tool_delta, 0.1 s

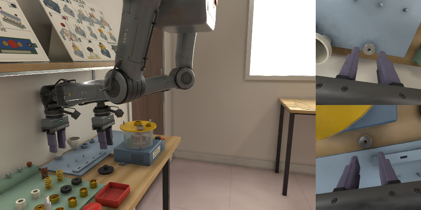R -214 335 913, 8 100 -3, -32 0 -95, 36. L -393 328 866, 0 100 0, -32 0 -95, 36. Base. Camera 383, 0 19 98, 100 1 0

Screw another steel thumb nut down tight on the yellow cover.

R519499506 L500500500 B500500500
